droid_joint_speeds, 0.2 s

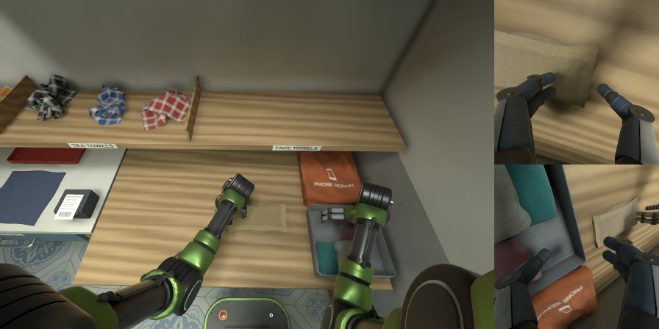R joints 24 -4 108 -10 -101 -105, 419 -319 154, 11 48 -87, 17 86 49, 79, tips 0 -48 145, 12 47 146, -12 47 146. L joints -26 12 74 -27 -101 -61, 488 58 61, 2 -15 -99, -8 99 -15, 63, tips 0 41 145, 12 -39 147, -12 -39 147. Torso joints 772. Base. Head 0 54. Camera 106 -1 968, 58 0 -81, 0 -100 0

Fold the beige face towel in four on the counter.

[0.06, 0.15, -0.14, -0.08, 0.10, -0.47, 0.37, 0.000, 0.000, 0.000, 0.000, 0.000, 0.000, 0.000, 0.000, 0.000, -0.08, 0.11, -0.25, -0.15, 0.08, -0.07, 0.50, 0.000, 0.000, 0.000, 0.000, 0.000, 0.000, 0.000, 0.000, 0.000, 0.000, 0.000, 0.000, 0.00, 0.00, 0.00]
